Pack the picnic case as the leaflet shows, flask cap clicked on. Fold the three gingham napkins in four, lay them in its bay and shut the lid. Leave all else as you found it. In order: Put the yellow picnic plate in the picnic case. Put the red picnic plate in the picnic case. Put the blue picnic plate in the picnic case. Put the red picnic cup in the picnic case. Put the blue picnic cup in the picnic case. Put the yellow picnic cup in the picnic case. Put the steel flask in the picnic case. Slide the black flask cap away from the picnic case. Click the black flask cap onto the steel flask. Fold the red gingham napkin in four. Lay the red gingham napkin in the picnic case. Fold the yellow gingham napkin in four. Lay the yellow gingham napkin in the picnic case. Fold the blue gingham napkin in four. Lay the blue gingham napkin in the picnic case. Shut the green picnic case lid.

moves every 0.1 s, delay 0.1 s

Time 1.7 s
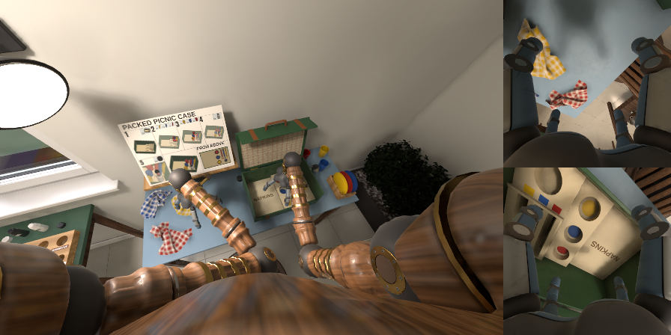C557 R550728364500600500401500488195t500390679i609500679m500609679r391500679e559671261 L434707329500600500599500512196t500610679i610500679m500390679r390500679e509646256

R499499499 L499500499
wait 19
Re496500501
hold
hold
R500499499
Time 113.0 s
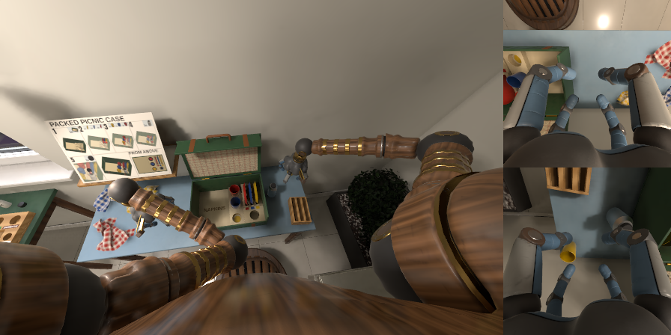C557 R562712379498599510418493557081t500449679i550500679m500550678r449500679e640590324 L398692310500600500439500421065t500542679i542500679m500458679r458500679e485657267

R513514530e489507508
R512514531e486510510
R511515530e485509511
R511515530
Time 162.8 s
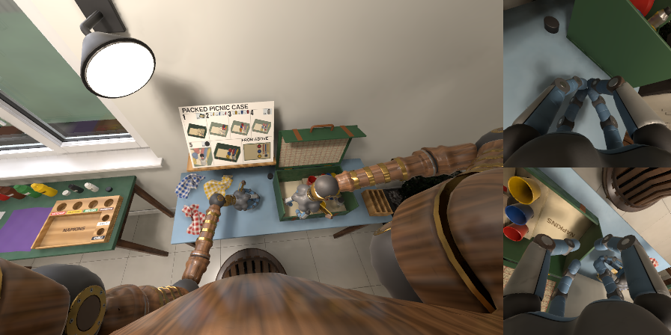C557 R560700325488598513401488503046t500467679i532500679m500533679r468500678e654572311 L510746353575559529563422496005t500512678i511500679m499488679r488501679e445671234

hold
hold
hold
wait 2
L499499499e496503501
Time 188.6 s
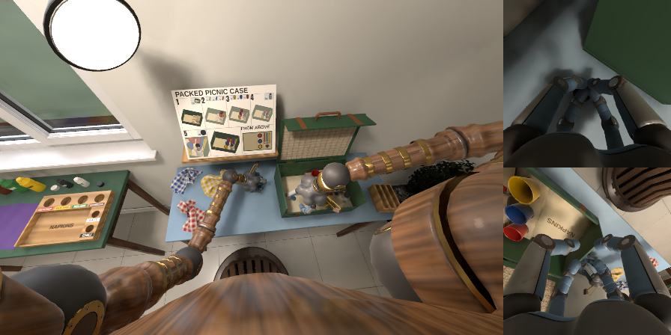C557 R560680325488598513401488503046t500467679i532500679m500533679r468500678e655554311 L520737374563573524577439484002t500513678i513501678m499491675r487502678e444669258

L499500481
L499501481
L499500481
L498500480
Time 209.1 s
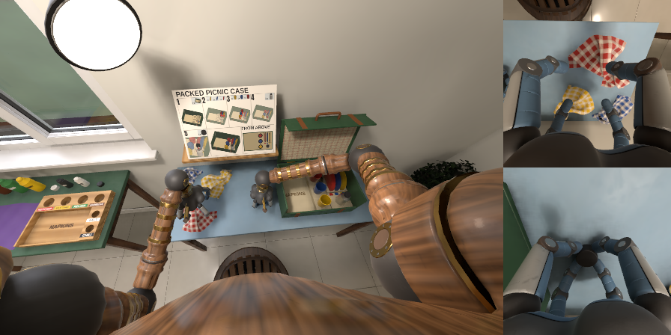C557 R517742347500600500423500563035t500474678i526500677m500528678r471500678e605618336 L434703325500600500437500422099t500559679i560500678m500440678r440500679e411667229

Rt500525485i465501477m499463476r537500476
Rt500526485m499462476r538500476
Rt500526484i464501476m499461475r538500475
Ri463501475r538499475
R500499499
R500495499
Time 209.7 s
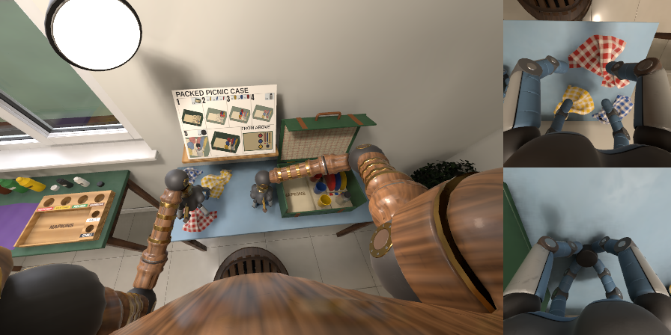C557 R517742347500600500423500563034t500474677i526500677m500528677r472500677e605618336 L434703325500600500437500422099t500559679i560500678m500440678r440500679e411667229

R500489498e501492505
R500483498
R500479497
R500473496
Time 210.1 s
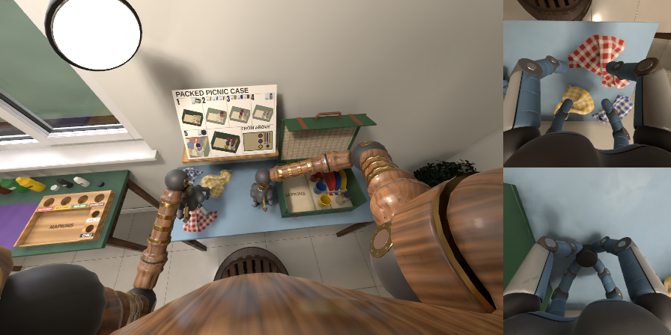C557 R517737347500600500423500563034t500474677i526500677m500528677r472500677e607615338 L434703325500600500437500422099t500559679i560500678m500440678r440500679e411667229

R500468496
R501462495e509480507
R502458493e510477507
R504456492e512477505
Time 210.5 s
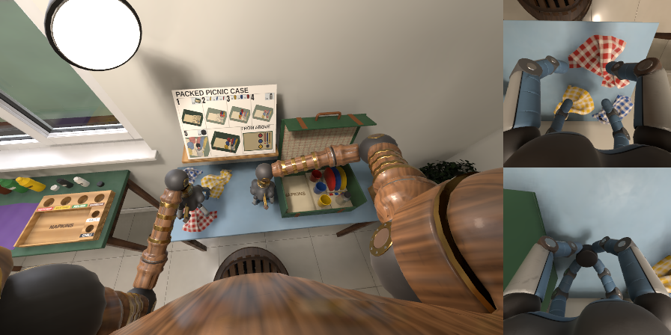C557 R517721345500600500423500564034t500474677i526500677m500528677r472500677e611608339 L434702325500600500437500422099t500559679i560500678m500440678r440500679e411667229

R506457492e513477504
R508457491e515477502
R510458490e515476501
R514463491e517477498
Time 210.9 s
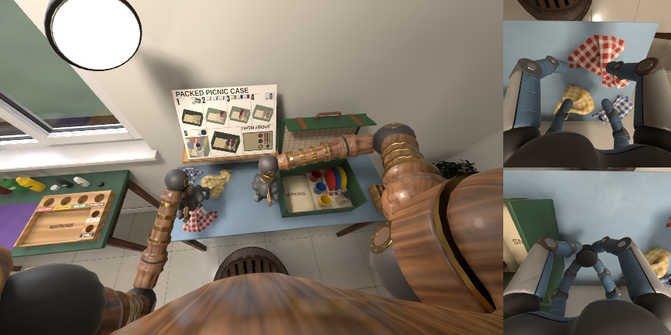C557 R520702341500600500423500563034t500474677i526500677m500528677r472500677e617598341 L434702325500600500437500422099t500559679i560500678m500440678r440500679e411667229

R519469493e520477495
R528478495
R535486496
R540492497
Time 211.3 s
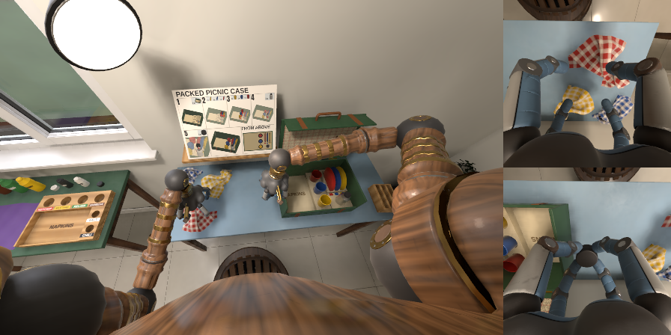C557 R531690339500600500423500563034t500474677i526500677m500528677r472500677e627588338 L434703325500600500437500422099t500559679i560500678m500440678r440500679e411667229

R543496498e534479475
R544497498e533478473
R544497499e532478471
R544498499e530478470
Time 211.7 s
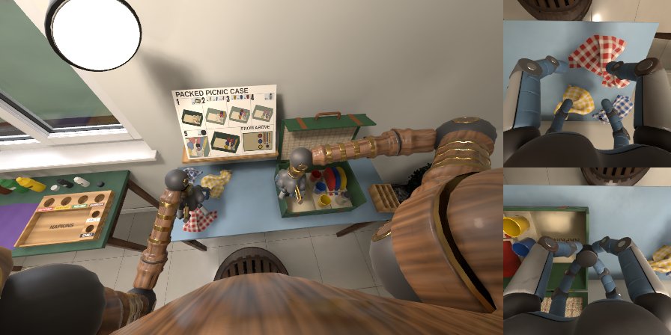C557 R550689339500600500423500563034t500474677i526500677m500528677r472500677e642579326 L434703325500600500437500422099t500559679i560500678m500440678r440500679e411667229

R543498499e525479471
R543499500e524479470
R544499501m498461475r539498475e521479470
R544500502e519479471
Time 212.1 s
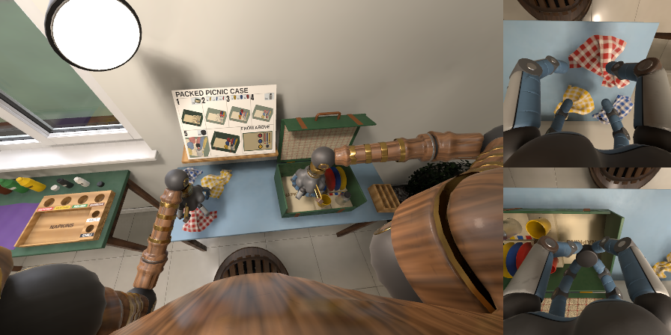C557 R569688339500600500423500563034t500474677i526500677m500528677r472500677e655570311 L434703325500600500437500422099t500559679i560500678m500440678r440500679e411667230

R542501502e516481473
R542501502e513482475
R544501502e511481476
R543501502
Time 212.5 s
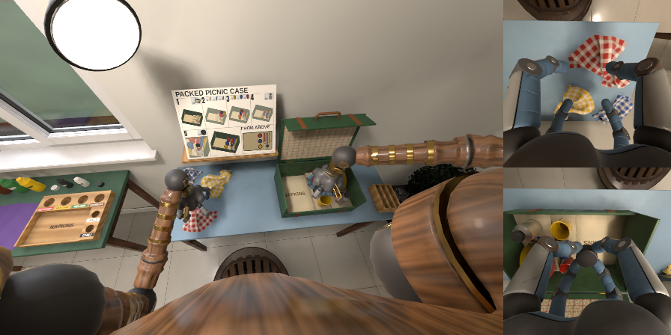C557 R589689340500600500423500563034t500474677i526500677m500527677r472500677e662560298 L434702325500600500437500422099t500559679i560500678m500440678r440500679e411667230

R543500503
R543501502
R543501502
R543502502e504490484
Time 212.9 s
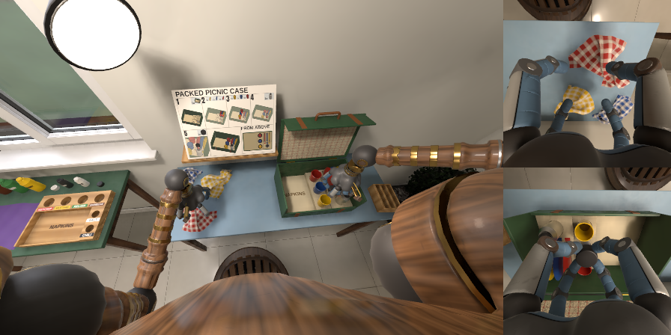C557 R609690341500600500423500563034t500474677i526500677m500527677r472500677e666553287 L434702325500600500437500422099t500559679i560500678m500440678r440500679e411667230

R541505502e503491488
R536508503
R531510502
R524510501
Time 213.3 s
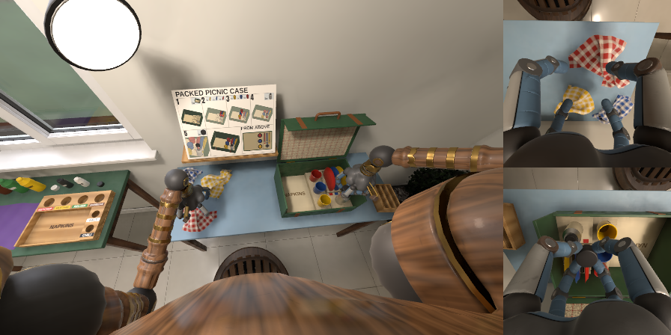C557 R626693343500600500423500563034t500474677i526500677m500527677r472500677e668550281 L433702325500600500437500422099t500559679i560500678m500440678r440500679e411667230

R519509501
R513507501
R509505500
R505502499
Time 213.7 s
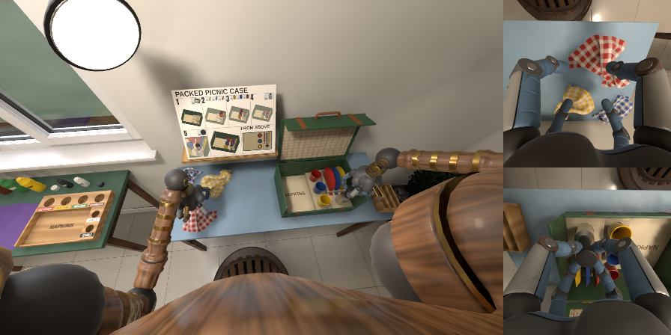C557 R634697344500600500423500563034t500474677i526500677m500527677r472500677e669553279 L433702325500600500437500422099t500559679i560500678m500440678r440500679e410667230

hold
Rt499526484i464501476r539499474
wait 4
R498499499
hold
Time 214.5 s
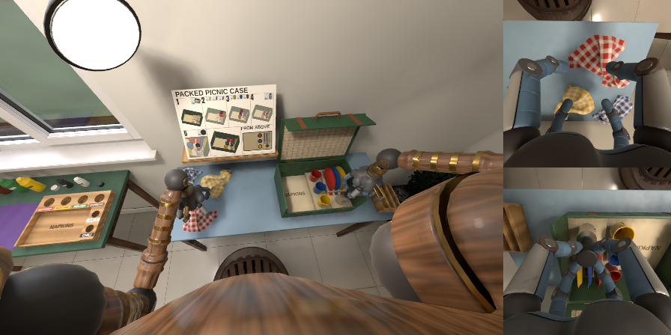C557 R635698344500600500423500563034t500474677i526500677m500528677r472500677e669553278 L433702325500600500437500422099t500559679i560500678m500440678r440500679e410667230

hold
hold
R499502499
R499506499
R500510499
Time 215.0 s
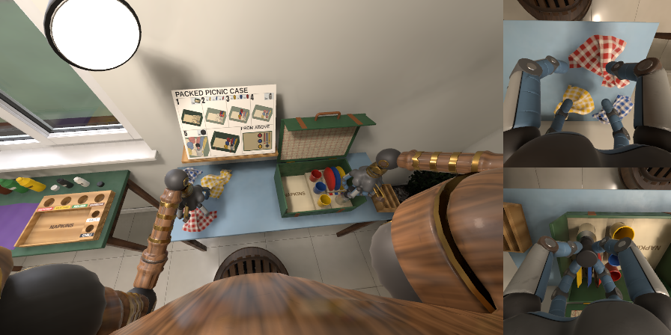C557 R635698344500600500423500563034t500474677i526500677m500528677r472500677e669554278 L433702325500600500437500422099t500559679i560500678m500440678r440500679e411667230

R500512499e501517498
R499510499e502520492
R499507498e502517491
hold
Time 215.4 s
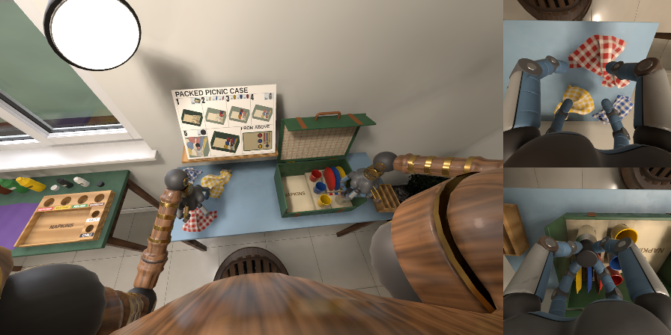C557 R635703344500600500423500563034t500474677i526500677m500528677r472500677e669560277 L433703325500600500437500422099t500559679i560500678m500440678r440500679e410667230

R499500499
R499499500
hold
hold
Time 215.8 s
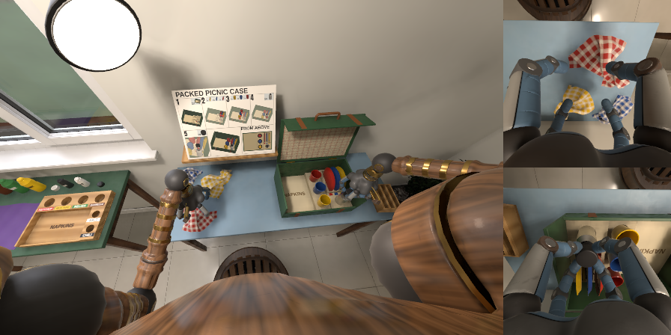C557 R635705344500600500423500563034t500474677i526500677m500528677r472500677e669563276 L433703325500600500437500422099t500559679i560500678m500440678r440500679e410667230

hold
hold
R499500499
Rt499526484i464500476r540500473
R499501499
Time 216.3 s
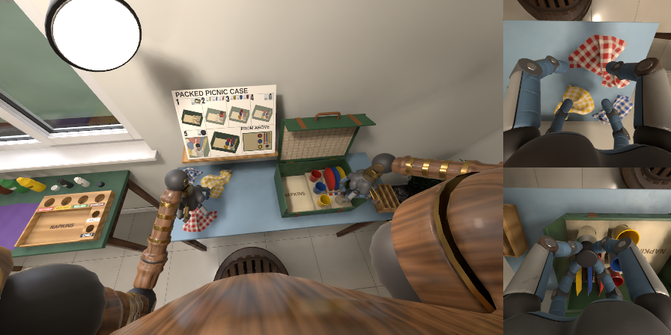C557 R635705344500600500423500563034t500474677i526500677m500528677r472500677e669563276 L433703325500600500437500422099t500559679i560500678m500440678r440500679e410667230

R499501499
R499502499
R499502499
R499501498
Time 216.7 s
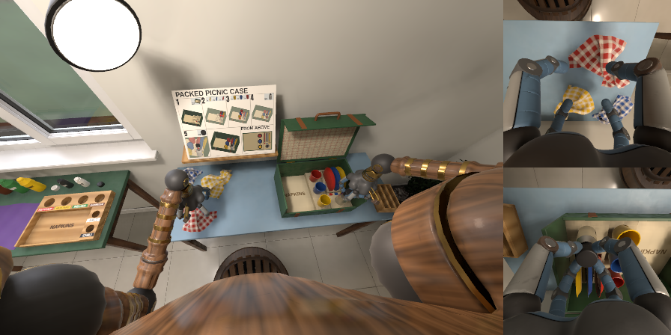C557 R635706344500600500423500563034t500474677i526500677m500528677r472500677e669564276 L433703325500600500437500422099t500559679i560500678m500440678r440500679e410667230

R499501498
R499502499
R499502499t499526484i464500477m499461475
R499502499t499526484
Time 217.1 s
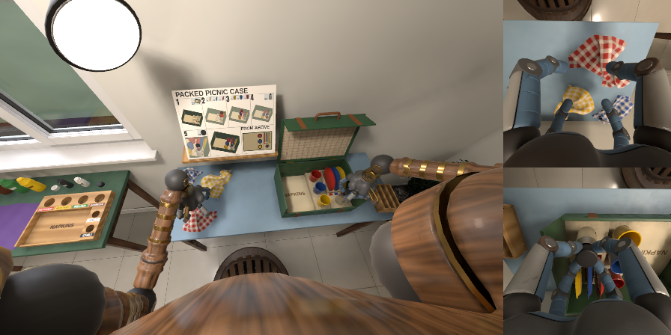C557 R635707344500600500423500563034t500474677i526500677m500528677r472500677e669565276 L433703325500600500437500422099t500559679i560500678m500440678r440500679e410667230

R500502499t499526484
R500502499t499526484
R499501499t499526484i464501477
R499501499t499526484
